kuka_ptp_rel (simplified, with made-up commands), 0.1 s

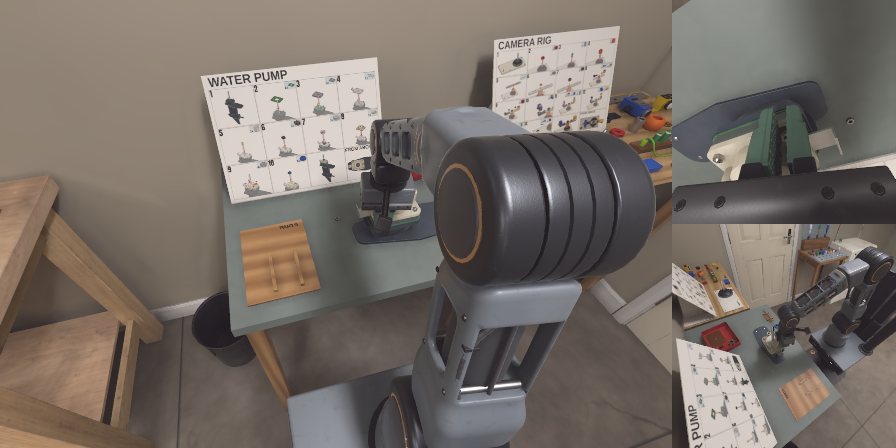R joints 9 6 116 0 57 4, 429 -57 96, 0 0 -100, 23 97 0, 9. Torso joints 424. Base. Head -14 49. Camera 16 147 590, 64 -16 -75, -25 -97 0

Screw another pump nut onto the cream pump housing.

GRIP(24.1)
